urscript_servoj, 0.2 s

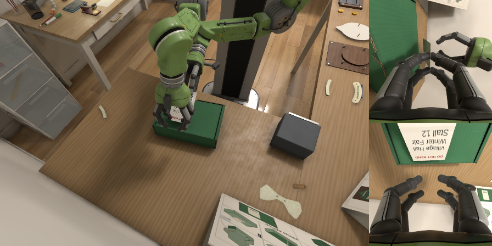R joints -7 22 40 49 136 122 53, 658 -138 960, 20 0 -98, -1 100 0, 30, tips 18 -23 146, 18 23 147, -18 23 146, -18 -23 146. L joints -59 0 20 76 89 74 55, 528 -141 952, 97 1 -26, 26 1 97, 0, tips 18 4 146, 18 -6 146, -18 -6 146, -18 4 146. Torso joints 751. Base. Camera 939 13 1463, -48 -20 -85, -30 95 -6
servoj([-0.1147, 0.3900, 0.6898, 0.8506, 2.3788, 2.1363, 0.9303]) # right
rq_move(195) # right
set_thumb([0.018, -0.023, 0.146]) # right
set_index([0.018, 0.023, 0.147]) # right
set_middle([-0.018, 0.023, 0.146]) # right
set_ring([-0.018, -0.023, 0.146]) # right
servoj([-1.0351, -0.0087, 0.3550, 1.3266, 1.5556, 1.2950, 0.9600]) # left
rq_move(255) # left
set_thumb([0.018, 0.004, 0.146]) # left
set_index([0.018, -0.006, 0.146]) # left
set_middle([-0.018, -0.006, 0.146]) # left
set_ring([-0.018, 0.004, 0.146]) # left
set_torso([0.751])
set_base([0.000, 0.000, 0.0000])

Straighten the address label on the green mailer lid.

servoj([-0.1075, 0.3925, 0.6860, 0.8489, 2.3850, 2.1320, 0.9274]) # right
set_index([0.018, 0.022, 0.146]) # right
servoj([-1.0371, 0.0027, 0.3513, 1.3150, 1.5537, 1.2957, 0.9617]) # left
set_thumb([0.018, -0.018, 0.132]) # left
set_index([0.018, 0.025, 0.125]) # left
set_middle([-0.018, 0.026, 0.124]) # left
set_ring([-0.018, -0.029, 0.123]) # left
set_base([0.000, 0.000, 0.0002])
